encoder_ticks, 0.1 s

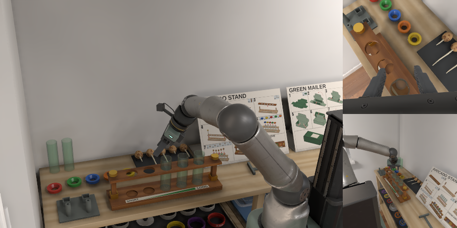R joints -20 41 -95 124 -101 -58 -82, 366 -357 193, 44 -28 -86, -52 -85 1, 52. Torso joints 459. Base. Camera 765 865 985, -30 -84 -45, -95 33 3
1824,2516,973,3463,898,1387,1119,52,459,0,0,2048

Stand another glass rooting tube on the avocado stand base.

1887,2549,1032,3376,923,1385,1173,52,459,0,0,2048
